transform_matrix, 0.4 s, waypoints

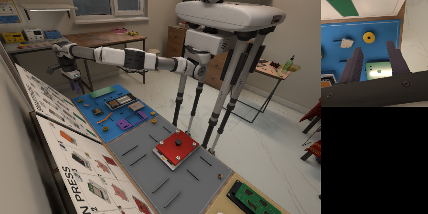R 771 -401 82, 1 0 -100, 17 -99 0, 40. Base. Camera 940 441 556, -57 -55 -61, -73 68 7
matrix: 0.986 0.168 0.007 0.771 0.168 -0.986 0.000 -0.401 0.007 0.001 -1.000 0.082; gripper: 0.040
base: 0.000 0.000 0.000

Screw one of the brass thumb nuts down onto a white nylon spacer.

matrix: 0.986 0.168 0.006 0.769 0.168 -0.986 0.001 -0.390 0.006 0.000 -1.000 0.032; gripper: 0.035
